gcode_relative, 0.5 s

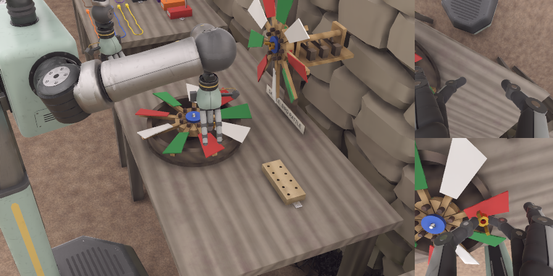R 504 -145 138, -3 -5 -100, -37 -93 6, 14, tips 0 -18 144, 23 79 145, 0 14 146, -23 87 141. L 362 321 142, 1 -6 -100, -24 97 -6, 65, tips 0 42 145, 23 -103 129, 0 -41 146, -23 -102 129. Base. Camera -103 -1148 1049, 40 66 -63, 86 -51 1

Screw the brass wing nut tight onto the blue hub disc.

T1 G91 G1 X20.5 Y120.6 Z-2.8 A0.4 B0.0 C15.7 S0.2
T2 G91 G1 X-0.2 Y0.4 Z-0.1 A0.0 B0.0 C0.0 S65.6
